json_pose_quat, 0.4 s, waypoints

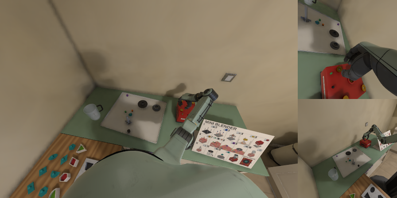R 411 -552 194, 0 0 -100, 98 19 0, 31, tips 20 31 148, 31 81 149, 8 82 150, -14 48 79. Base. Head -29 49. Camera 98 -37 893, 57 -31 -76, -48 -88 0
{"arm": {"position": [0.411, -0.552, 0.194], "rotation": [0.002, 0.637, 0.771, 0.001], "gripper": 0.031, "thumb": [0.020, 0.031, 0.148], "index": [0.031, 0.081, 0.149], "middle": [0.008, 0.082, 0.150], "ring": [-0.014, 0.048, 0.079]}, "base": [0.000, 0.000, 0.000], "head": [-0.499, 0.861]}

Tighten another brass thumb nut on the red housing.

{"arm": {"position": [0.405, -0.548, 0.171], "rotation": [-0.002, 0.571, 0.821, 0.001], "ring": [-0.014, 0.049, 0.079]}}
